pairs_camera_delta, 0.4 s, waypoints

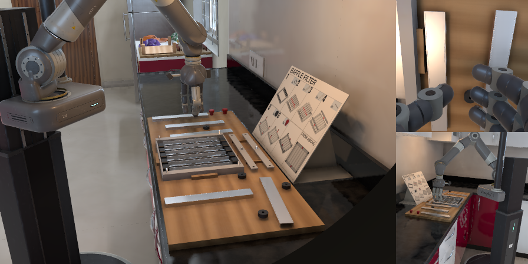R -14 -87 1554, 2 94 35, -18 -34 92, 20, tips 0 -23 176, 30 21 178, 0 21 178, -30 21 178. Base. Camera 586, -3 -93 -36

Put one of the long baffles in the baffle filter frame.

position x=+2 y=-11 z=+65 rotation rx=+0.3 ry=+0.1 rz=-0.2 grip=+1 thumb thumb_x=+0 thumb_y=+0 thumb_z=+0 index index_x=+0 index_y=+0 index_z=+0 middle middle_x=+0 middle_y=+0 middle_z=+0 ring ring_x=+0 ring_y=+0 ring_z=+0 | base forward=+0 left=+0 turn_left=+0.0
